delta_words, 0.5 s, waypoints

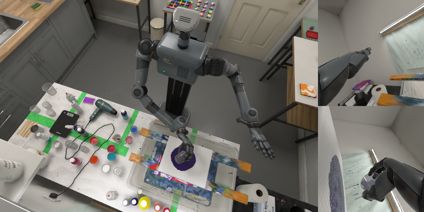R 159 1026 187, -33 31 -89, 59 -67 -45, 47, tips 17 12 124, 26 75 125, 6 76 125, -15 73 121. L 576 1009 224, -15 67 -73, -30 67 67, 28, tips 58 -103 74, 33 -143 97, 6 -153 101, -22 -144 97. Base. Camera 1365, 1 89 46, 100 -1 0

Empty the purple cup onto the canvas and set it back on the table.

R close 14t500512499i499493499m500495499r500499500 L right 0 tipaway 0 open 1t500500500i500500500r500500499 B500500500
